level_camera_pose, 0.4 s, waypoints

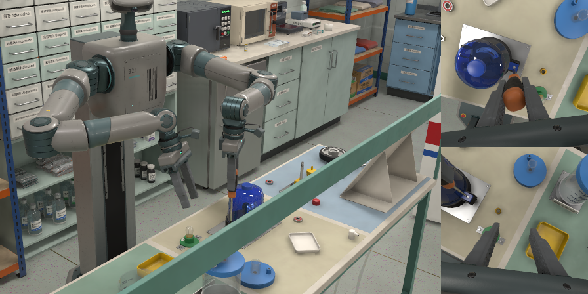R -68 820 1562, 32 94 -11, -32 0 -95, 56. L 64 823 1681, 1 100 0, -23 0 -97, 29. Base. Camera 1020, 1 38 92, 100 -3 0
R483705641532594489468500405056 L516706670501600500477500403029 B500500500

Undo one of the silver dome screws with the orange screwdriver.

L516706670501600500403501477019 B500501500
